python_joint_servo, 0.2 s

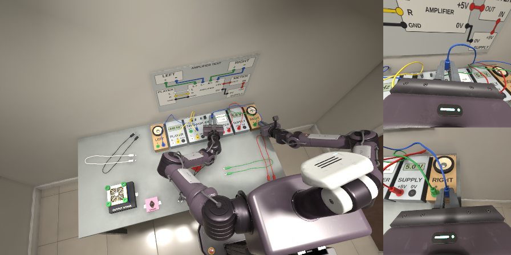R joints 56 50 -110 86 13 -29 -90, 582 -239 866, 76 12 -63, 15 -99 0, 11. L joints 60 27 -122 79 49 -42 -103, 630 76 963, 96 -18 -22, -19 -98 0, 11. Torso joints 872. Base. Camera 42 317 2067, 44 -9 -89, -19 -98 0
right.servo_j([0.978, 0.880, -1.922, 1.500, 0.229, -0.503, -1.573])
right.gripper.move(0.011)
left.servo_j([1.050, 0.474, -2.134, 1.377, 0.858, -0.739, -1.797])
left.gripper.move(0.011)
torso.move(0.872)
base.move(0.000, 0.000, 0.000)

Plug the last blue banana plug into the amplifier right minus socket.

right.servo_j([0.979, 0.881, -1.920, 1.502, 0.226, -0.504, -1.572])
right.gripper.move(0.027)
left.servo_j([1.049, 0.472, -2.135, 1.375, 0.859, -0.738, -1.797])
left.gripper.move(0.000)
